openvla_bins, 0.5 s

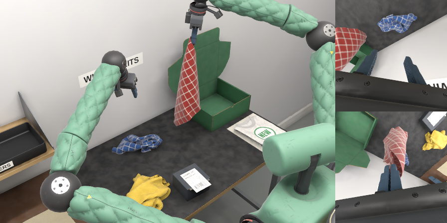R 106 -295 1541, -10 79 61, -10 60 -79, 2. L -166 -73 1523, 13 50 86, -98 -9 20, 60. Base. Camera 1223, -2 -81 -59

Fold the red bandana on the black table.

126 129 126 127 88 93 0 133 143 143 165 150 130 139 128 128 128
